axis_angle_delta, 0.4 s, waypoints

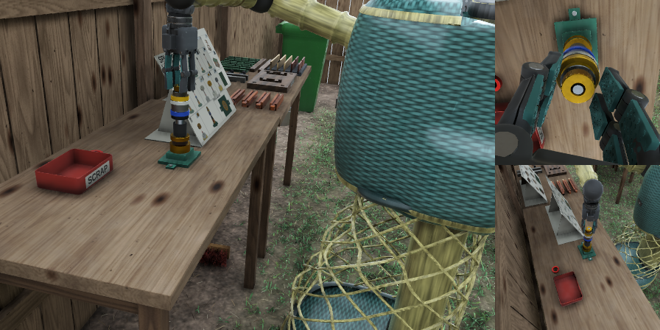R 586 216 1021, 0 0 -100, -98 20 0, 41. Base. Camera -54 1209 1304, 36 -84 -40, -91 -42 6

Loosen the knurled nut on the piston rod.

position: 0.0 -0.1 0.0; rotation: 0.00 0.00 -1.00 27.7
base: 0.0 0.0 0.0
